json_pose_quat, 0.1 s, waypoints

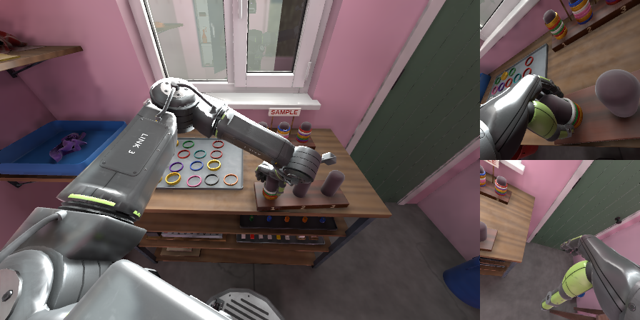R 450 -385 354, 0 0 -100, 100 0 0, 96, tips 15 -12 123, 21 106 124, 4 106 125, -13 107 122, -28 104 102. L 462 60 72, -1 0 -100, -76 -65 1, 55, tips 16 -11 125, 22 -81 126, 4 -82 126, -12 -75 122, -28 -77 109. Base. Head 23 43. Camera 98 30 511, 67 29 -68, 39 -92 0
{"right": {"position": [0.450, -0.385, 0.354], "rotation": [0.002, -0.707, -0.707, 0.000], "gripper": 0.096, "thumb": [0.015, -0.012, 0.123], "index": [0.021, 0.106, 0.124], "middle": [0.004, 0.106, 0.125], "ring": [-0.013, 0.107, 0.122], "little": [-0.028, 0.104, 0.102]}, "left": {"position": [0.462, 0.060, 0.072], "rotation": [0.002, 0.909, -0.417, -0.005], "gripper": 0.055, "thumb": [0.016, -0.011, 0.125], "index": [0.022, -0.081, 0.126], "middle": [0.004, -0.082, 0.126], "ring": [-0.012, -0.075, 0.122], "little": [-0.028, -0.077, 0.109]}, "base": [0.000, 0.000, 0.000], "head": [0.399, 0.751]}

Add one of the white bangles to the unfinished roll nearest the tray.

{"right": {"position": [0.450, -0.385, 0.355], "rotation": [0.001, -0.707, -0.707, 0.000]}, "left": {"position": [0.462, 0.060, 0.079], "gripper": 0.063, "thumb": [0.016, -0.005, 0.125], "index": [0.021, -0.088, 0.126], "middle": [0.004, -0.089, 0.126], "ring": [-0.012, -0.085, 0.122], "little": [-0.028, -0.085, 0.109]}, "base": [0.000, -0.001, 0.000]}
